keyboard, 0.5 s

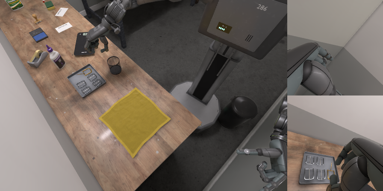R -274 637 633, -14 98 -15, -95 -17 -27, 16, tips 20 31 128, 20 78 130, 7 52 88, -12 48 79, -26 46 71. L 383 626 26, -93 27 -24, -23 8 97, 83, tips 18 13 147, 18 -124 148, 7 -52 88, -12 -48 79, -26 -46 71. Camera 846, -2 88 48, 100 2 0

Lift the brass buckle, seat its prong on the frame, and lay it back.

R> a34 f31 w1 k4 e15 x6 thumb 0 1 1 index 1 -1 0 middle 0 0 1 little 0 0 -1
